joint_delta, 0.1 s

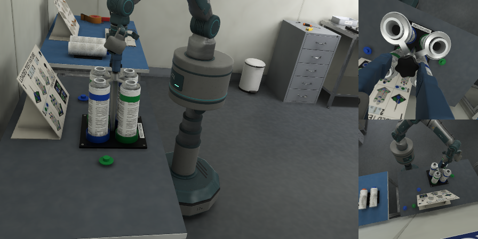R joints -26 41 75 0 63 40, 622 290 1076, 1 0 -100, 23 97 0, 59. Torso joints 254. Base. Camera 1080 1515 1584, -48 -74 -48, -87 47 15

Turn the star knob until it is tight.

R496483530503488217500 B500500500
